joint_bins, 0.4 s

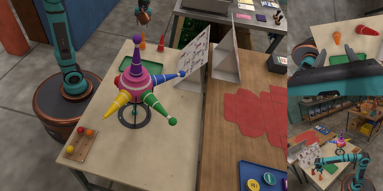R joints -7 -2 106 0 76 126, 631 68 201, 0 0 -100, 87 -49 0, 59. Base. Camera 179 -1126 928, 25 59 -77, 94 -33 6

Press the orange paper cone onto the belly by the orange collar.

131 133 142 128 109 125 137 128 128 128
